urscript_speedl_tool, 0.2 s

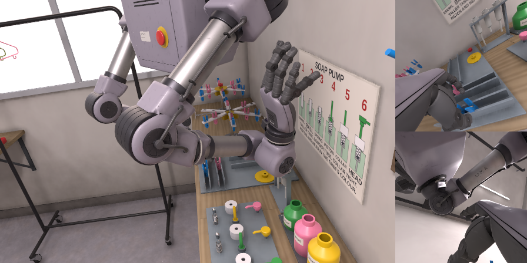R 185 154 569, 65 -75 14, -67 -65 -35, 96, tips 15 -12 123, 26 105 124, 5 106 125, -16 106 122, -40 102 103. L -63 654 1046, -1 100 0, -96 0 -27, 28, tips 15 -17 124, 23 -76 125, 5 -43 74, -11 -40 66, -27 -38 59. Base. Camera 747, -6 44 90, 99 14 0

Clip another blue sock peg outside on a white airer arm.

speedl(in_tool([0.000, 0.000, 0.000, 0.00, 0.00, 0.00]), a=5) # right
rq_move(0) # right
set_thumb([0.000, 0.000, 0.000]) # right
set_index([0.000, 0.000, 0.000]) # right
set_middle([0.000, 0.000, 0.000]) # right
set_ring([0.000, 0.000, 0.000]) # right
set_little([0.000, 0.000, 0.000]) # right
speedl(in_tool([-0.003, 0.003, 0.067, 0.00, 0.00, 0.04]), a=5) # left
rq_move(205) # left
set_thumb([0.000, -0.031, 0.000]) # left
set_index([-0.005, 0.030, 0.000]) # left
set_middle([0.000, 0.000, 0.000]) # left
set_ring([0.000, 0.000, 0.000]) # left
set_little([0.000, 0.000, 0.000]) # left
set_base([0.000, 0.000, 0.00])
